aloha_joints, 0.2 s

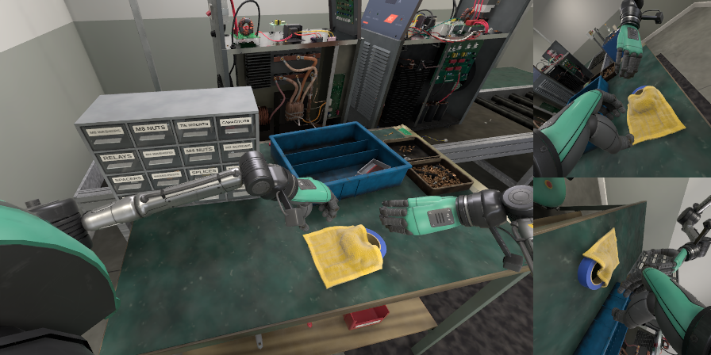R joints 38 15 -20 71 -106 82 43, 569 -64 122, 62 45 -65, -67 73 -14, 29, tips 15 25 124, 21 69 125, 4 69 125, -12 70 122, -28 72 109. L joints 31 51 -45 116 51 -51 11, 460 102 135, 12 -13 -98, -75 63 -18, 43, tips 15 -18 124, 21 -76 125, 4 -76 125, -12 -77 122, -27 -79 109. Torso joints 425. Camera 78 38 581, 68 34 -65, 45 -89 0
[0.543, 0.886, -0.783, 2.028, 0.886, -0.899, 0.187, 0.45, 0.015, -0.018, 0.124, 0.021, -0.076, 0.125, 0.004, -0.076, 0.125, -0.012, -0.077, 0.122, -0.027, -0.079, 0.109, 0.655, 0.259, -0.354, 1.239, -1.858, 1.433, 0.750, 0.31, 0.015, 0.025, 0.124, 0.021, 0.069, 0.125, 0.004, 0.069, 0.125, -0.012, 0.070, 0.122, -0.028, 0.072, 0.109, 0.425]

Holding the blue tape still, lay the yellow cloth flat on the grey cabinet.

[0.579, 0.832, -0.847, 1.969, 0.885, -0.944, 0.103, 0.46, 0.015, -0.018, 0.124, 0.021, -0.077, 0.125, 0.004, -0.076, 0.125, -0.012, -0.077, 0.122, -0.027, -0.080, 0.109, 0.689, 0.237, -0.376, 1.151, -1.881, 1.439, 0.871, 0.31, 0.015, 0.025, 0.124, 0.021, 0.070, 0.125, 0.004, 0.069, 0.125, -0.012, 0.070, 0.122, -0.028, 0.071, 0.109, 0.425]
